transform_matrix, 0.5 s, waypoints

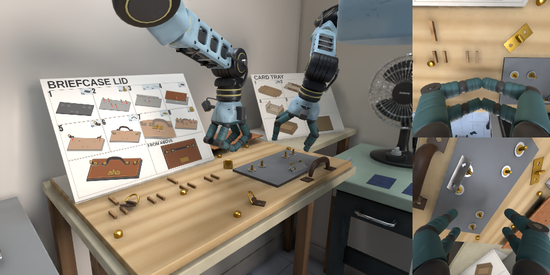R 300 -66 93, 33 -2 -94, 82 50 28, 78, tips 19 -47 131, 19 47 131, -19 47 131, -19 -47 131. L 334 170 94, 0 0 -100, 0 -100 0, 0, tips 19 7 108, 19 -6 107, -19 -6 108, -19 6 108. Base. Camera -135 660 314, 72 -64 -26, -67 -75 -1
right matrix: -0.462 0.821 0.334 0.300 0.868 0.497 -0.020 -0.066 -0.182 0.281 -0.942 0.093; gripper: 0.078; thumb: 0.019 -0.047 0.131; index: 0.019 0.047 0.131; middle: -0.019 0.047 0.131; ring: -0.019 -0.047 0.131
left matrix: 1.000 -0.003 0.001 0.334 -0.003 -1.000 -0.001 0.170 0.001 0.001 -1.000 0.094; gripper: 0.000; thumb: 0.019 0.007 0.108; index: 0.019 -0.006 0.107; middle: -0.019 -0.006 0.108; ring: -0.019 0.006 0.108
base: 0.000 0.000 0.000

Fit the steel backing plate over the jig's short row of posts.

right matrix: -0.854 0.275 0.443 0.264 0.294 0.955 -0.027 -0.026 -0.430 0.107 -0.896 0.093; gripper: 0.079
left matrix: 1.000 0.002 0.000 0.333 0.002 -1.000 -0.002 0.170 0.000 0.002 -1.000 0.093; thumb: 0.019 0.004 0.107; index: 0.019 -0.002 0.105; middle: -0.019 -0.001 0.104; ring: -0.019 0.001 0.104
